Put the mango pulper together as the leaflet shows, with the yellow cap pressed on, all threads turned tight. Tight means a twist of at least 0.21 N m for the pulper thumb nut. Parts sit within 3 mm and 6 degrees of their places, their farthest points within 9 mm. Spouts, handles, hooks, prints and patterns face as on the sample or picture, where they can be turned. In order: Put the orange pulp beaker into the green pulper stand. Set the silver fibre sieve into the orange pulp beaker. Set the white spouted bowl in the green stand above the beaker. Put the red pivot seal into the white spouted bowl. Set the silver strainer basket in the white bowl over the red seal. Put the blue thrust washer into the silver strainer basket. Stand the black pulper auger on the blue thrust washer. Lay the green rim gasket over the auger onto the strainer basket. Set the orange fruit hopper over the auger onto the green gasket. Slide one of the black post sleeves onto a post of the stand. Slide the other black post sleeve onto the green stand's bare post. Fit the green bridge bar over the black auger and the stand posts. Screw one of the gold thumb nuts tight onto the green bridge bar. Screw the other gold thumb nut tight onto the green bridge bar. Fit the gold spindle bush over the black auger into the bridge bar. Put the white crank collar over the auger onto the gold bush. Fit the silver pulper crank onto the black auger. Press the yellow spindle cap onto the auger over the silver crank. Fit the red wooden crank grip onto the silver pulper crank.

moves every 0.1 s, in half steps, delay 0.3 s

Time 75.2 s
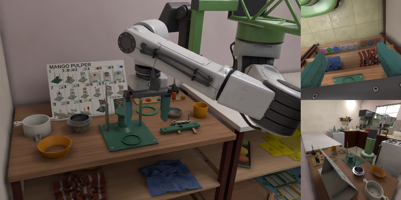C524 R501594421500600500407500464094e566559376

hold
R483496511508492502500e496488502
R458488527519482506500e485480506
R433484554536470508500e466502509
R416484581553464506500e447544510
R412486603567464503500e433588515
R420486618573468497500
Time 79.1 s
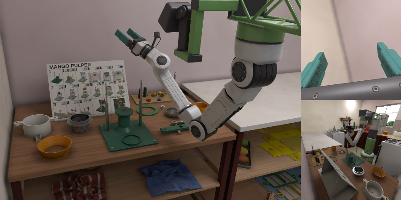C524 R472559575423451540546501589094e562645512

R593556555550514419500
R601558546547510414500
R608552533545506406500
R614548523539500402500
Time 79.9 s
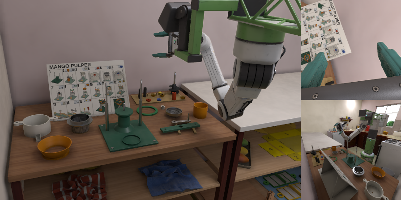C524 R514581596415534541486411544094e599627536

R628558506479482414500e598360539
R633544511468488419500e593336530
R635526514460498426500e569324522
R619508516460506438500e538332516
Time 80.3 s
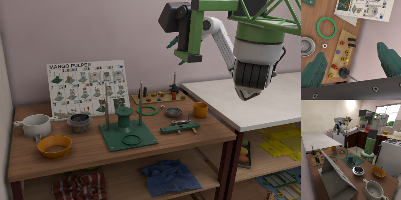C524 R537593597445577533435436541094e613611544

R594494515466512453500
R561490513476512468500
R526494506
hold
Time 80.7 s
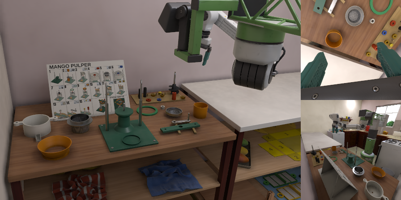C524 R563598600489599507415487551094e628577549

R500498500502500499500
R497500499
Re507468496
Re512452493
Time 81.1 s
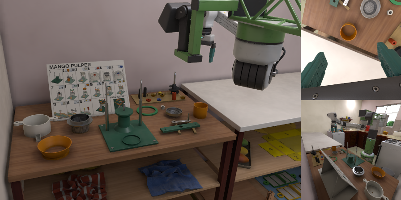C524 R569596601499600500417499555094e626568550

R502496499500500500500e513440491
Re513434486
Re507430487
R500500500e505430484
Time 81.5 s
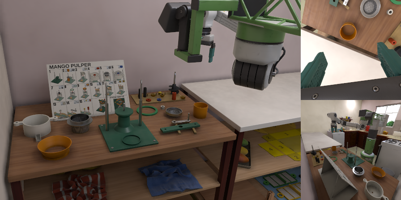C524 R568597601500600500417500555094e628563549

Re499430485
Re495430482
Re489432483
Re484434483
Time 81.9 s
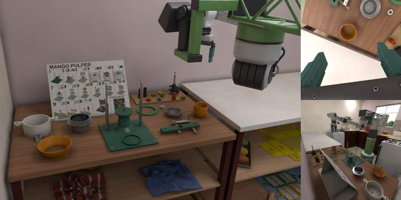C524 R568597601500600500417500555094e629549547

Re482438483
Re481448485
hold
hold
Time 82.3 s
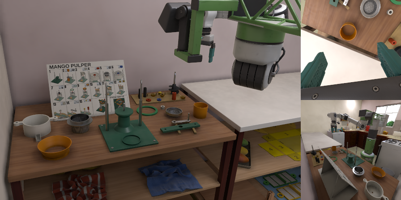C524 R568597601500600500417500555094e627535543

hold
hold
R509504504500504500500
R521512509500508500500e514520504
R536538517500512500500e528552510
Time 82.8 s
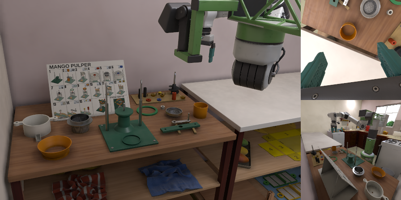C524 R568597601500600500416500555094e625528541

R544566522500514500500e529572516
R532582517e521566514
R515584508500504500500
R504586500
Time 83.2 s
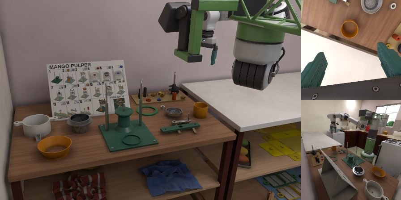C524 R574602604500600500420500560094e628533542

R500588500
R500586500
R500586500
R502586499
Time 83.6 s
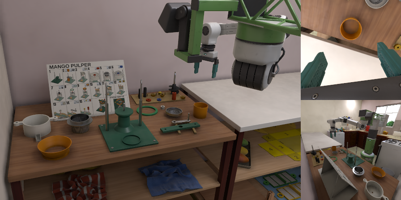C524 R577620605500600500422500563094e631545545

R500586500
R500586500
R499584498
R500570500
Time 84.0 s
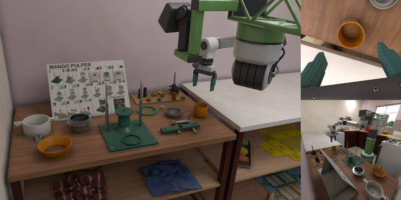C524 R577639606500600500422500563094e631556547

R500550500
R500526500
hold
R500498500
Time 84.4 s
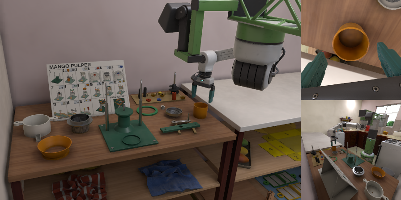C524 R577655606500600500422500563094e629566549

hold
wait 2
R499518498
R499538498
R499548498
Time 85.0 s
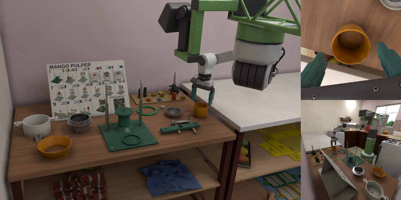C524 R577657606500600500422500563094e629568549

R500542500
R500534500
R500522500
hold
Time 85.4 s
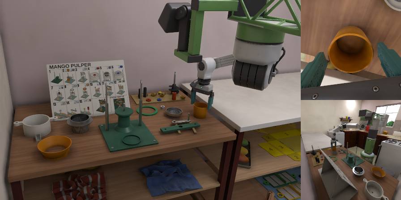C524 R577664605500600500422500563094e628572549

hold
R500500500500500500480
hold
hold
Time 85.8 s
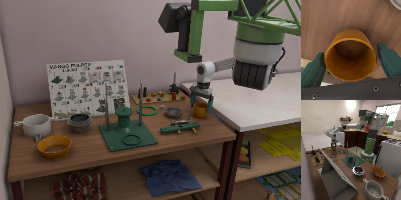C524 R577668605500600500422500563094e627575550

hold
hold
hold
hold
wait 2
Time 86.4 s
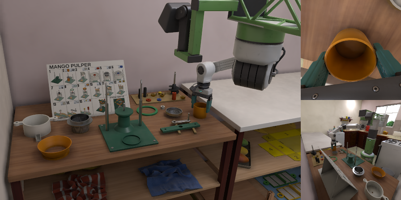C524 R577668605500600500422500563080e627575550

hold
R500474500
R499448498
R490420490
R477412478
R452426457
R432452441
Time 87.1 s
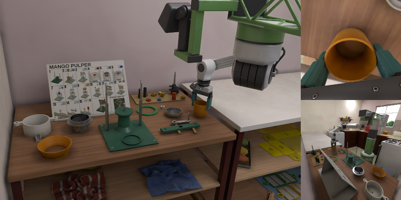C524 R576663605500600500422500563080e628572549

R418478431
R414492428
R413500426
R413502426
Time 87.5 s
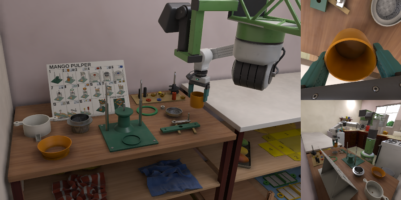C524 R567649597500600500422500563080e628561549

R413504426
R413504426
R412504429
R412506429e424496520
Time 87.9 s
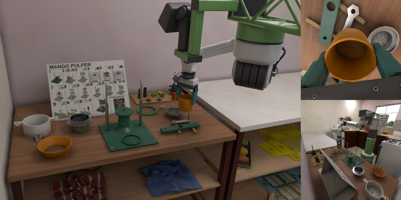C524 R549648582500600500422500563080e620558553

R412506429
R414504428
R414506428
R414506428
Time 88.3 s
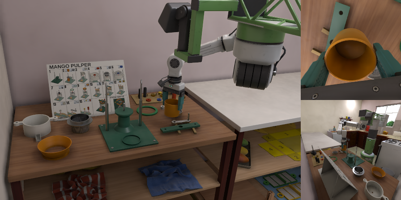C524 R531650567500600500422500563080e606558557

R412506429
R411504427
R411504427
R415508430
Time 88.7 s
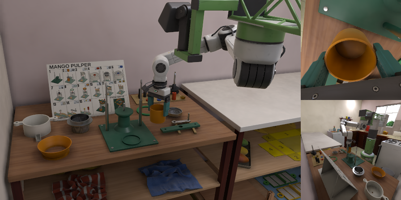C524 R513651552500600500422500563080e588559559

R424524439
R439540449
R463548470
R484544486
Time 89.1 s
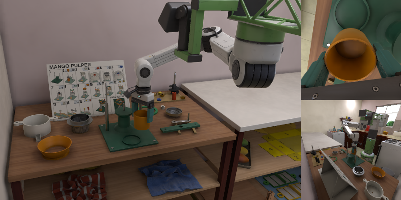C524 R494652538500600500422500563080e568562558

R496528497
hold
hold
hold
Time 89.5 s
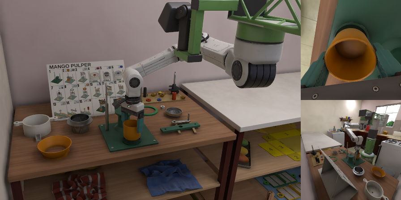C524 R486662530500600500422500563080e557569555

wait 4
R500502500
R499508498
R499514498
R500516500
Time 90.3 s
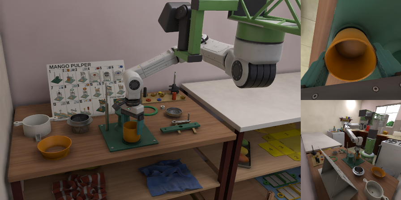C524 R485663530500600500422500563080e556570555

hold
hold
hold
R502500499500500500510
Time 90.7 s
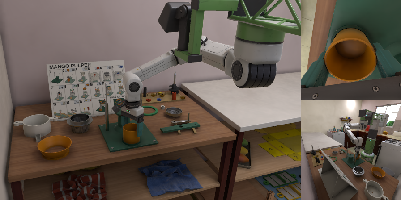C524 R485666530500600500422500563080e556571555

hold
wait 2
R499494498
R499474498
R502450504500500500495
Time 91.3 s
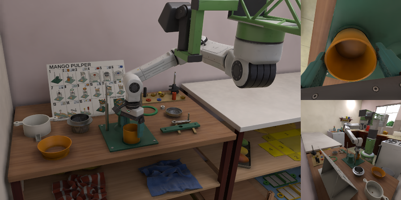C524 R485666530500600500422500563090e556572555

R518434517
R540432533500500500485
R564458552
R579490567500500500479
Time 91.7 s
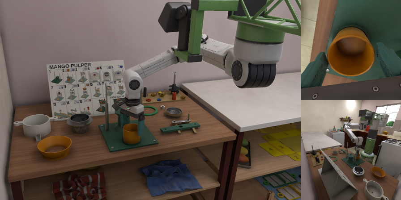C524 R485661530500600500422500563090e557568555

R588508575
R587508578500500500487
R585506582
R579508585499500498490
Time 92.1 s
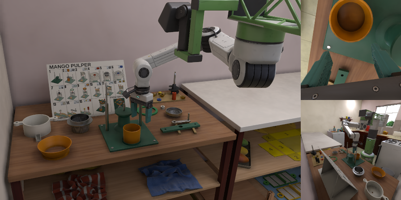C524 R497652540499600500422500563069e572562559

R578508587
R577508588500500500490
R575506589
R575506589502500499489
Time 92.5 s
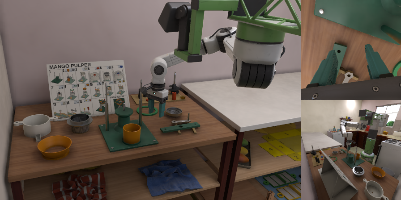C524 R515654557500600500422500563047e591561559

R574506587
R574508587500502500491
R571512587
R565518579502500499500
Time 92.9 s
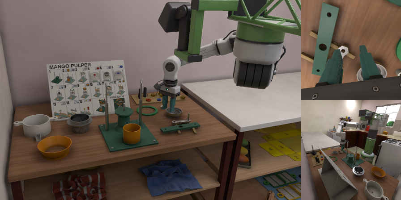C524 R531656576500600500422500562029e604563558

R543530552
R523538526
R506528508
R501510502
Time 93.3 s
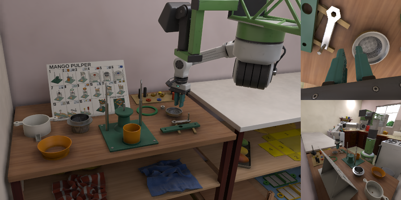C524 R546658594500600500422500563020e612567556

hold
hold
hold
R500514500
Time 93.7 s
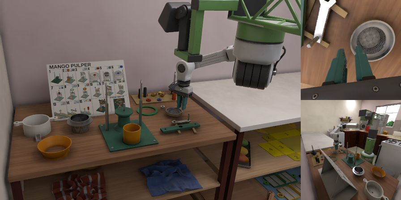C524 R549664597500600500422500563020e612571556

R498530501
R497536499
R500530500
R500524500
R500518500
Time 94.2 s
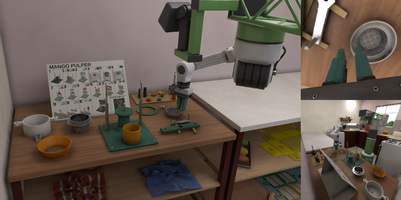C524 R549667597500600500422500563020e611573556

hold
hold
R500498500500500500480
hold
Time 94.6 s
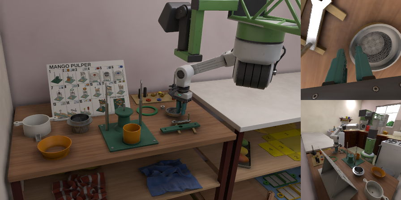C524 R548672597500600500422500563020e610576556

hold
hold
hold
hold
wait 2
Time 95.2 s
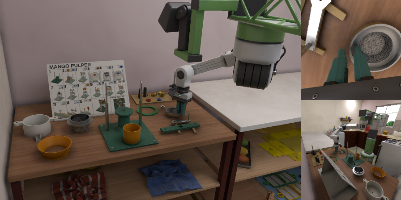C524 R548672597500600500422500563012e610577556

hold
hold
R498476496
R495450491
R482432471
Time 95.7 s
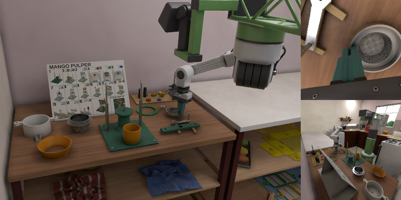C524 R548672597500600500422500563003e610577556

R467434447
R451448424
R444468412
R440480405
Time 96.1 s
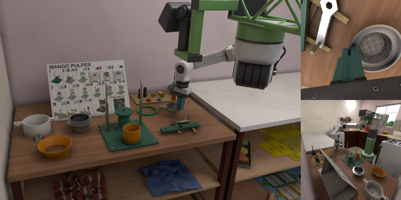C524 R546662593500600500422500563003e611571556

R439480403
R437478404
R438480406
R437480407
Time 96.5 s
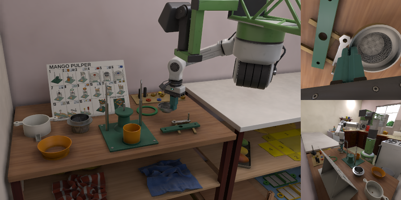C524 R533655572500600501422500563003e606562557

R433480409
R430482411
R431482412
R427482414
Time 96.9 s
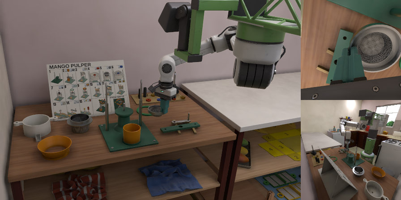C524 R521651555500600500422500563003e598559559

R425484415
R426490417
R433496425
R455514449
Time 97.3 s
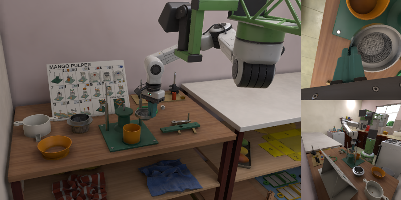C524 R506648537500600500422500563003e581557559

R477530474
R494524492
R498508496
R500500500
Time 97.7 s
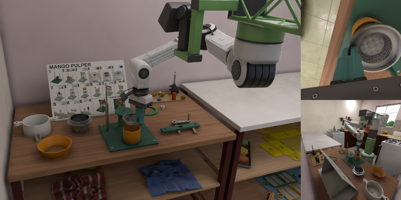C524 R494649524501600500422500563003e563559557

hold
hold
R501504502
R501510502
R500516500
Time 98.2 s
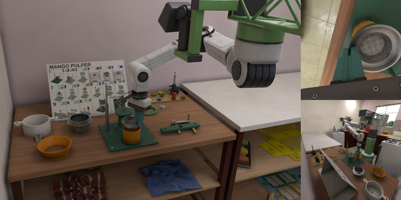C524 R493652523500600500422500563003e562561557

R499520498
R500520500
R500518500
R500510500
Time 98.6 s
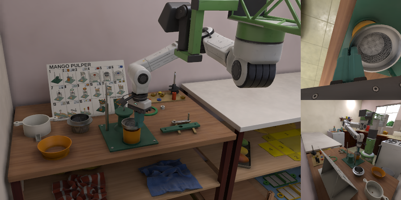C524 R493654523500600500422500563003e561562557

hold
hold
R500500500500500500510
hold
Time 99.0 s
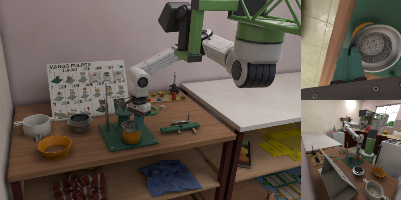C524 R493657523500600500422500563003e561565557

hold
hold
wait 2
R502496499
R502476499
